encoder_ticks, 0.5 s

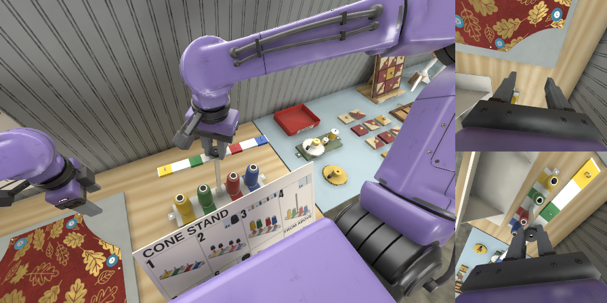R joints 155 34 50 122 -18 -86 129, 368 -116 275, 0 0 -100, 69 73 -1, 25. L joints 141 46 39 120 -42 -80 -14, 430 208 172, 0 0 -100, 100 0 0, 59. Torso joints 709. Base. Head -25 54. Camera 116 -31 636, 53 -25 -81, -42 -91 0
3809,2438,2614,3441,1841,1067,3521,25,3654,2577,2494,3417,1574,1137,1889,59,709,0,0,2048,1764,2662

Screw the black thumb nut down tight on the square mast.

3920,2344,2502,3442,1923,1163,3912,0,3654,2576,2494,3416,1574,1137,1889,59,709,0,0,2048,1764,2661
